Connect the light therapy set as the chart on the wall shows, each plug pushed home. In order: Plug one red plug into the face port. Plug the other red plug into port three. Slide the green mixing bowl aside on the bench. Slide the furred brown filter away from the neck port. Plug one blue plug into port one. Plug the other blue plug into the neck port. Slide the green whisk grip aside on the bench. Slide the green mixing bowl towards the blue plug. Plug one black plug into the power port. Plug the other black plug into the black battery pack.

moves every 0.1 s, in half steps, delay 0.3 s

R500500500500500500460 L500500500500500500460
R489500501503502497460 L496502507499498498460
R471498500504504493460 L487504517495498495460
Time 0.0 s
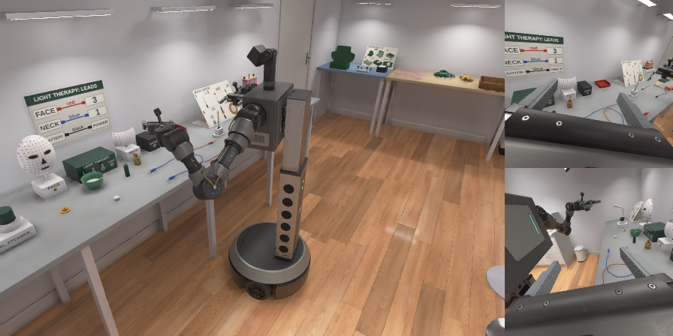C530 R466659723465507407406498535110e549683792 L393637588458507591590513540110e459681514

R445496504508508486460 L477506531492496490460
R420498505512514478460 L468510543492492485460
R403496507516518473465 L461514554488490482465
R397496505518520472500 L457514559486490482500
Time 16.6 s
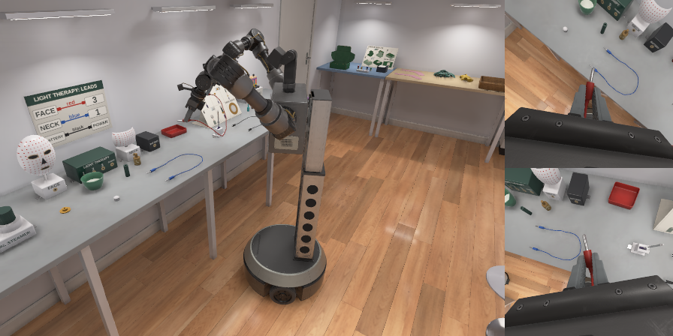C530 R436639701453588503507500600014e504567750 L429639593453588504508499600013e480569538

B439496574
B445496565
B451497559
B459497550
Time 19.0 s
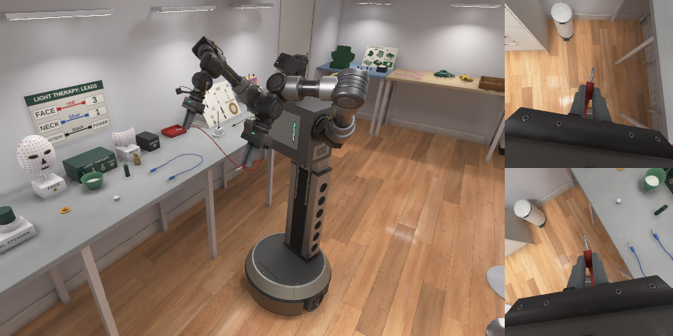C530 R429639571464588470436500577014e444567652 L499639489464588470435499576013e580569487

B568504554
B564504551
L501498502 B560504548
B554503541
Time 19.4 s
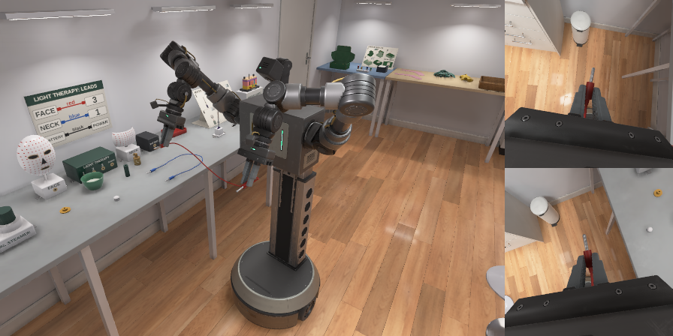C530 R415639520471588463422500563014e417568608 L500639453471588464422499562013e580569470

B550503537
R501498504 B542502532
B535502526
B528501521
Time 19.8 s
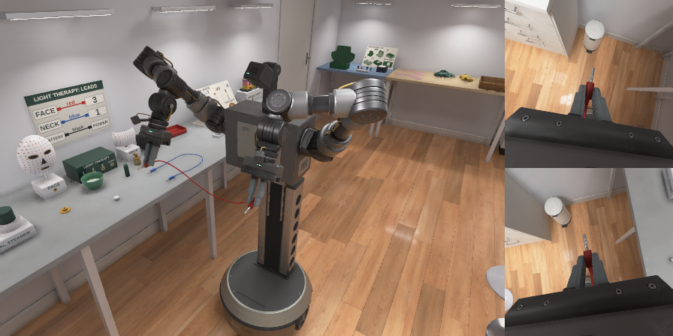C530 R413639482476588459414500551014e401567568 L506639428476588460414499550013e583569455

B520501514
R500498506 L498496506 B511501508
hold
L500496506498502499500
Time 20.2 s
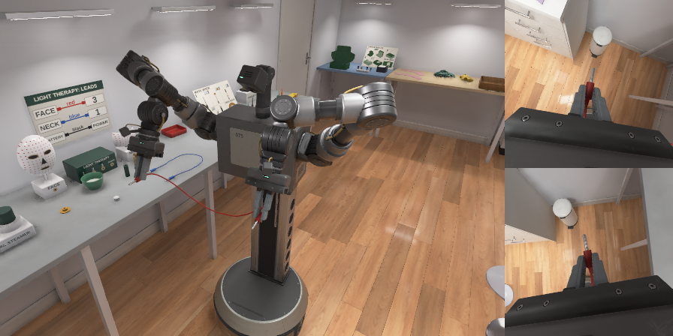C530 R413639461480588458410500544014e394568543 L510640414479588458410499543013e585569447

hold
L502500501
hold
hold
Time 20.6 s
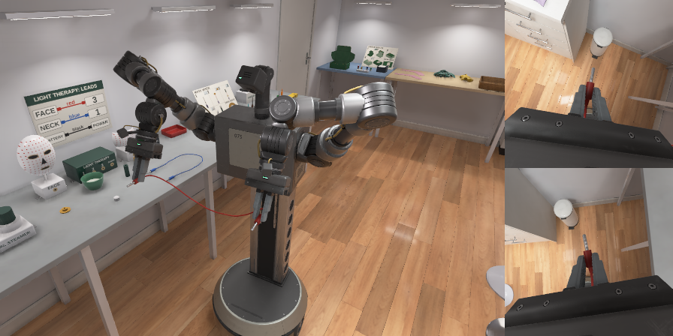C530 R412639460480588457410500543014e393568539 L510639413479588458410500544013e584569445

hold
R499498504
hold
hold
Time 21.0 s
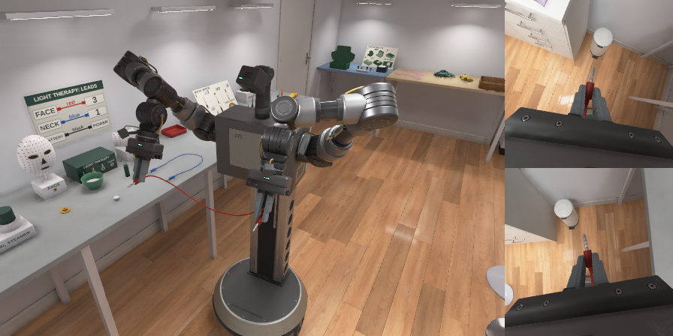C530 R413639459480588457410500543014e393568539 L510639413479588458410500543013e585569445

B500500500
B501500498
B502500494
B505500486
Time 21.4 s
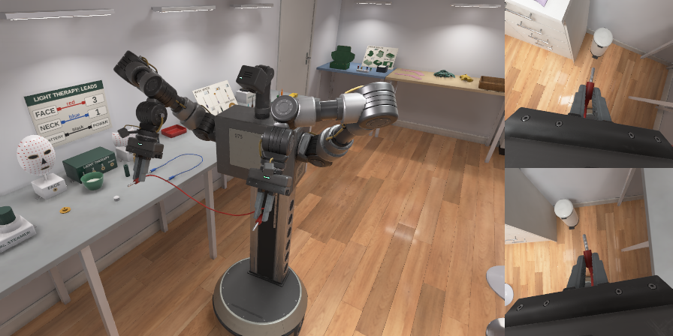C530 R413639459480588457410500543014e393568539 L511639413479588458410500543013e585569445

B508500478
L496500499 B510500469
R496502499 B512500462
L496500501 B515499455
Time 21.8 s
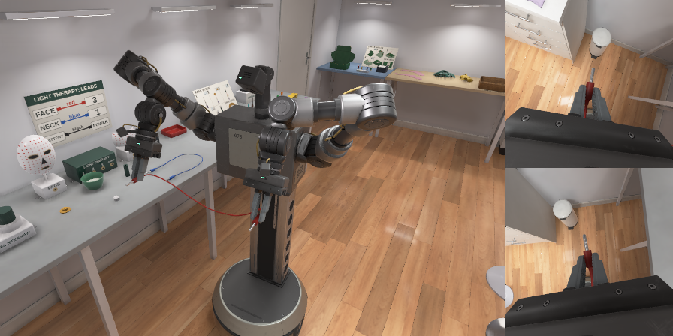C530 R411638461479588458411500545014e392568540 L507639412478588458411500545013e583569443

R497500503 B518499449
B520499443
B522499437
B523498431
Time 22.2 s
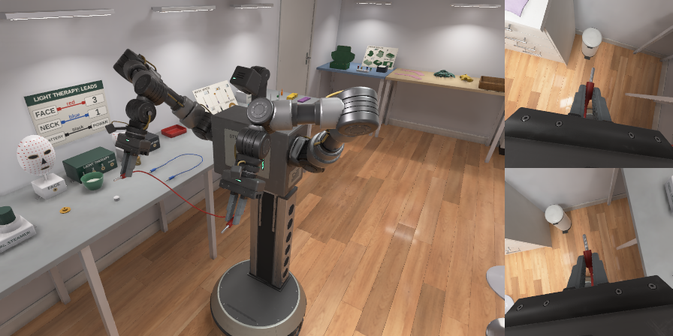C530 R398639468474588460416500554014e389568548 L488639409474588461416500555013e569569433

L498500501 B526498425
B527498423
R499500504 B529497418
B529497415
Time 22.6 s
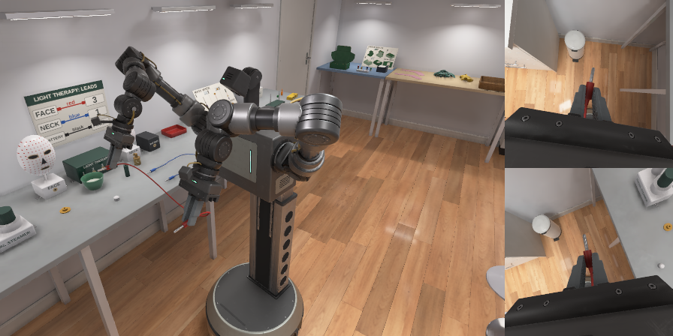C530 R379639483468588466427500569014e385568563 L458639409467588466428500569013e543569419

B530497413
B531497413
B531497413
B532496411
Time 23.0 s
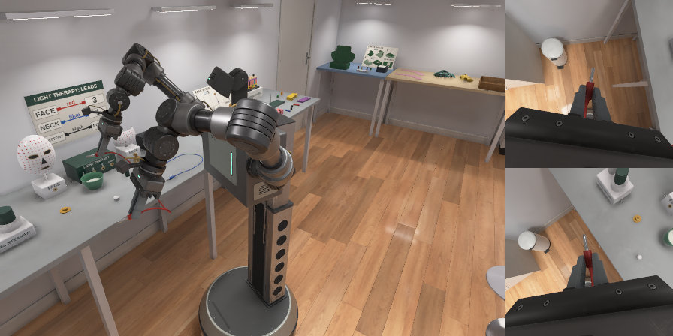C530 R362639504462588473442500582014e384568584 L424639415461588473443500582013e505569407

B532496412
B531496415
B530497418
B530497420
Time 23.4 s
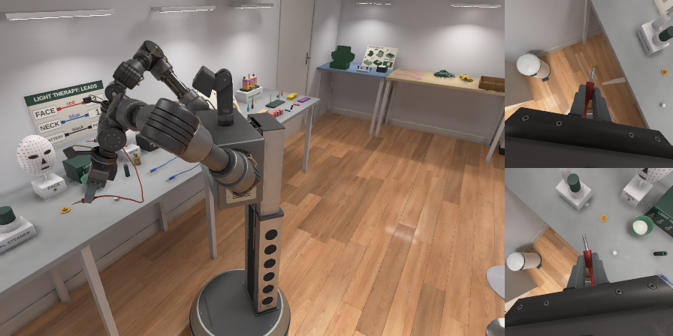C530 R346639539455588485469500595014e388568606 L379639436455588486469500595013e460569404

R502498501 B529497423
B528497424
B526497430
B525497435
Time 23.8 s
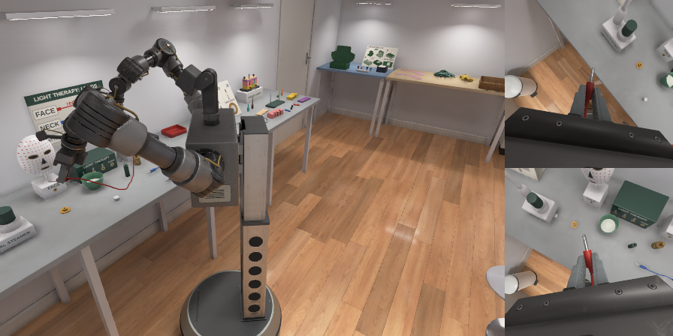C530 R340639567453588495489500599014e398568626 L351639460453588495490500599013e417569413

B523498440
B521498445
R501498496 B518498450
L503498497 B516498454
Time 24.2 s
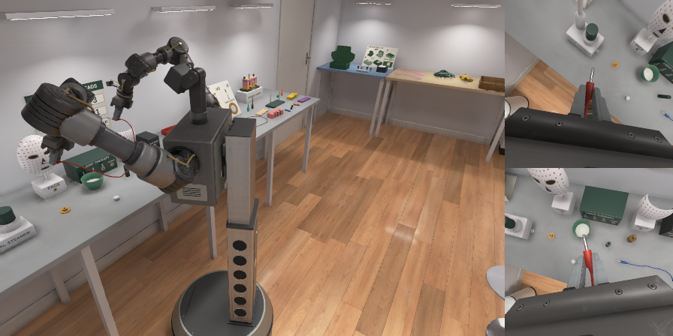C530 R341639600453588506514500599014e410568641 L326639493453588507514500599013e382569429

B514498462
B512498467
B509498475
L501500496 B506498481
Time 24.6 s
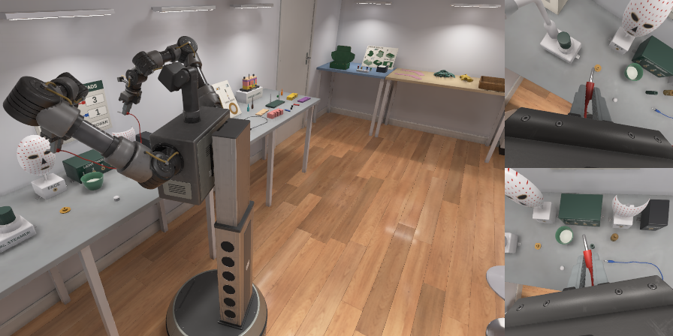C530 R345639618455588513528500596014e420568650 L315639515455588514529500596013e360569444

R501498496 B504498488
L502498494
hold
R501500498
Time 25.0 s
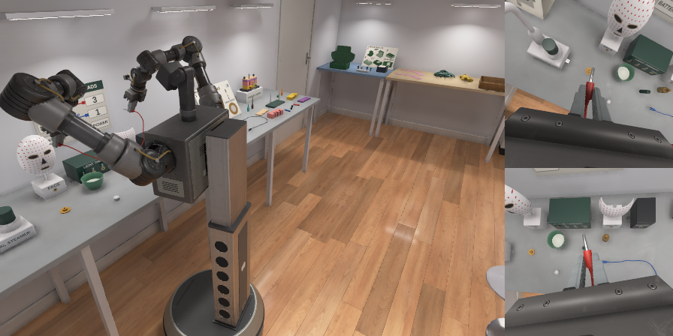C530 R348639627456588516534500594014e426568653 L311639525456588516535500594013e350569453

hold
hold
hold
hold
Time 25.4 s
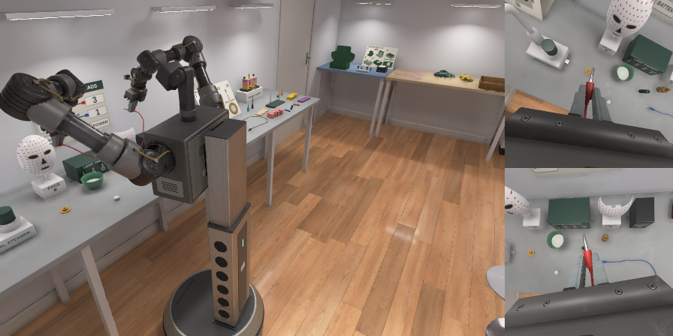C530 R348639627456588516535500594014e426568654 L310639525456588517535500594013e349569454

hold
R501502498 L500502500 B500500500
R497512487500502500500 L496514507500502500500
R490528475500504500500 L491532516501504502500
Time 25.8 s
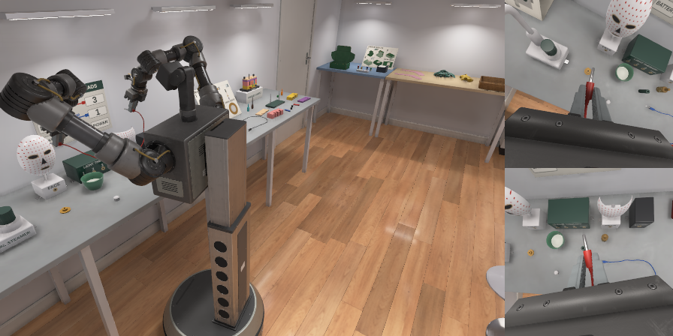C530 R349639627456588516535500594014e426568654 L310639526456588517536500593013e349569454

R481550455499508498500 L482558526501506502500
R475568439499510498500 L474578534503510505500
R473578431499510498500 L469592539503512505500
R471580430501510498500 L468594541505512505500e453552535
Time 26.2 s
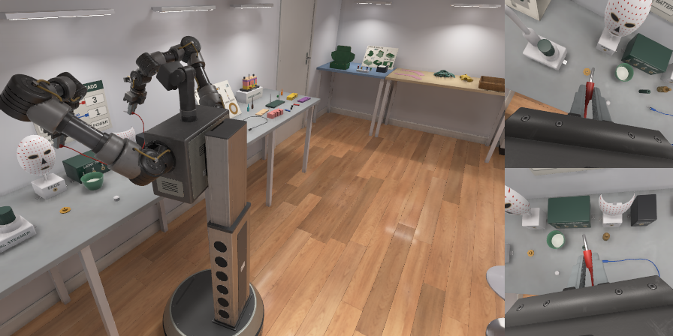C530 R348642624456588517537500593014e424568652 L310643528455588518537500593013e347571456

R470584434499510498500 L467592545505510505500
R466586441498510499500e416538436 L465588546505512505500
R460588458498512499500 L459586545503512505500
R452590472500512500500 L451584545502512507500
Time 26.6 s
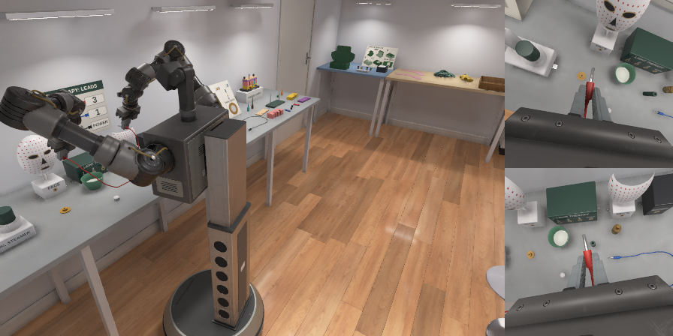C530 R342658610459589520544500590014e407572642 L303662536454586523544499590013e338580462

R443590495500512500500 L445580543504510507500
R438590514498510499500 L440578544504510507500
R436584530498506499500 L438576543503508505500
R438580539500504500500e466568501 L439576541e476564541
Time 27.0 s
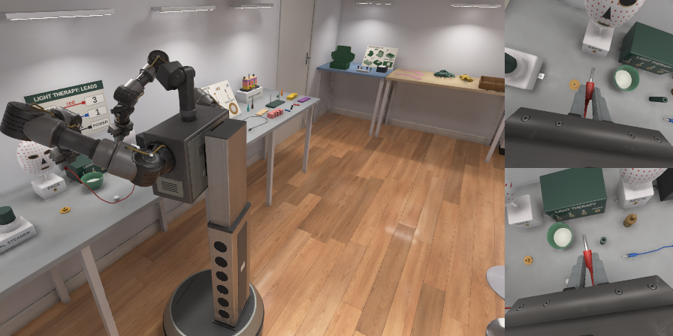C530 R333676602462590523551500586014e390581631 L295679546453584528551500586013e329593470

R441582542e470570504 L442580538501502502500e482564545
R441584540e471588515 L445582535e485566546
R447588535e476596520 L450586532
R454592533e480600519 L455588529
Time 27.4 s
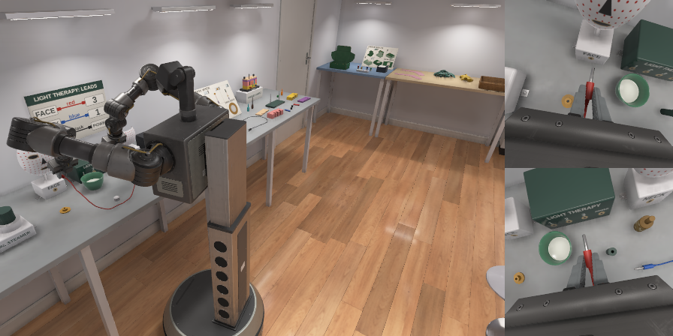C530 R320694608464590524555500583014e380597629 L282695554453583531555500584013e323607477

R463588529e483592510 L465584524
R471574521e489572503 L475570516
R482556514e493548496 L485552510e496552515
R487536509e497520495 L488534507e499548504
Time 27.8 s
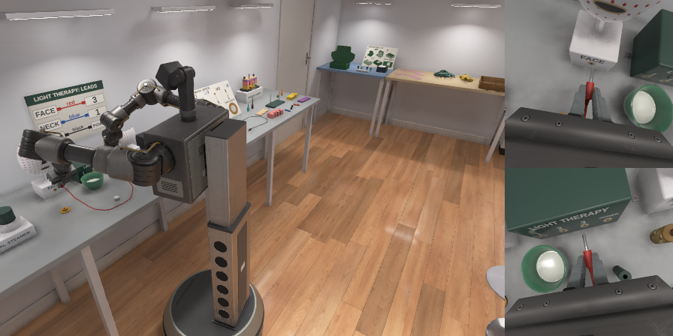C530 R310713615464590524555500583014e374615632 L273713561453582531555500584013e321622487

R495520505e498518499 L493518502
R497506503e498510499 L496508501
hold
hold
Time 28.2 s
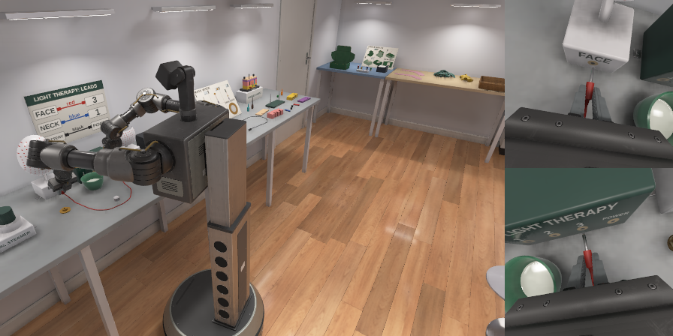C530 R306723618464590524555500583014e372626631 L269723563452582532555500584013e320633491

hold
R501500498
hold
R500500500
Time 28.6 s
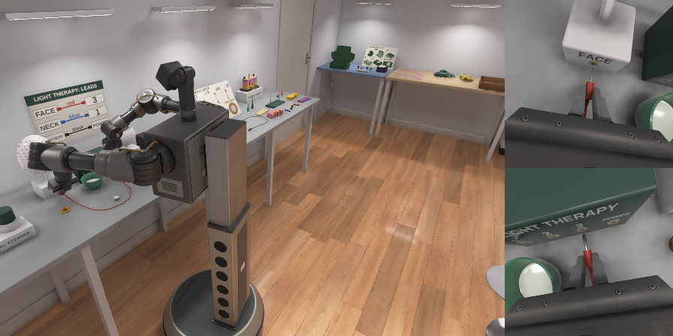C530 R306724618464590524555500583014e372627631 L269724563452582532555500584013e320635491

hold
R495500503 L498500499
R491502504499500502500e499516504 L494500500499502502500
R490502506e500516506 L491500502
R492500506e500514506 L493500504
R495498505e501508504 L495500505
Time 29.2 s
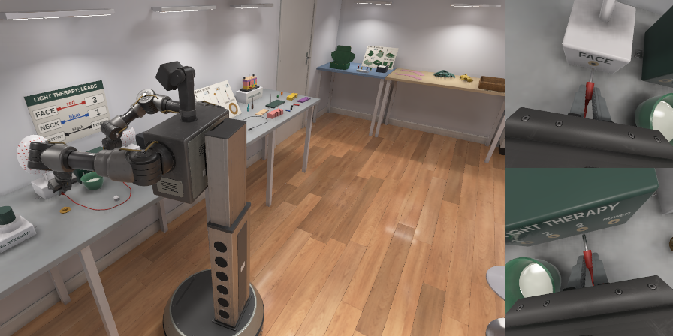C530 R305724618464590524555500583014e372628631 L269724563452582532555500584013e320635491

R495500505 L495500505
R490500506 L490500506502500501500
R486500507501500502500 L487500509501500502500
R485500510 L485500510
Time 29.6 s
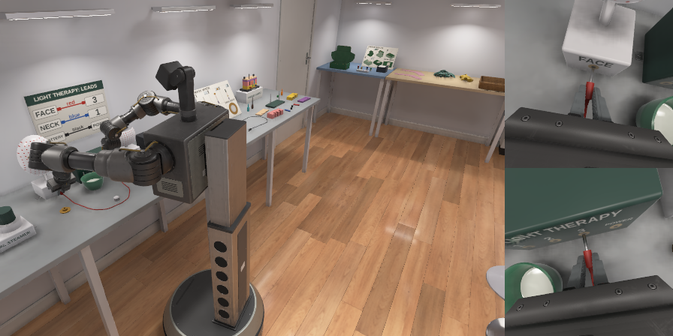C530 R303724619463590524555501583014e373630632 L267724564452582532556500583013e321635492

R485500510 L485498510
R483498510 L485498510
R480498513 L480498513
R478500513501500502500 L477498515503500503500
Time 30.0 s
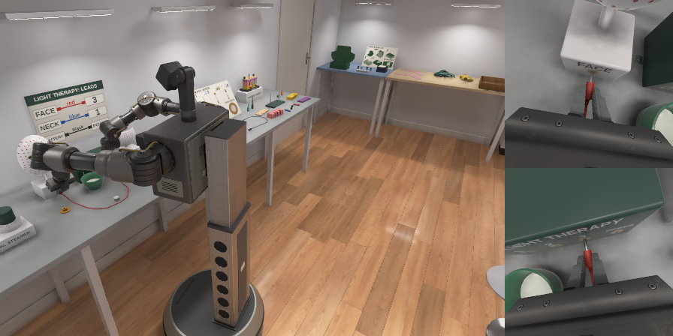C530 R301724621462589525555500583014e372631632 L265724565451581532556500583013e321636494

R477500515 L477498515
R472500517 L474498518
R470500519503500505500 L470498519
R477500515 L477498515
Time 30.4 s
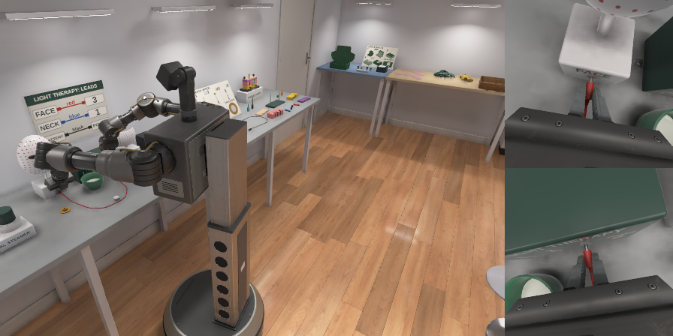C530 R299724622463590524555500583014e372632630 L263724567452582532556500583013e322638496

hold
R490500506501500502500 L492498506
R497498503499500502500 L498498501501500502500
R500498500 L500498500500500500500
